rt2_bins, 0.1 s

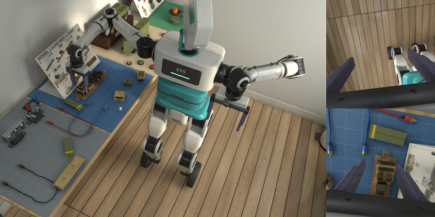R 210 -580 891, 1 0 -100, -1 -100 0, 71. L 339 281 1184, 0 0 -100, 0 -100 0, 128. Base. Camera 1269 308 2191, -64 -21 -74, -40 91 9

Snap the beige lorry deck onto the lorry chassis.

0 143 138 126 128 128 128 114 128 128 128 128 128 128 0 128 128 128
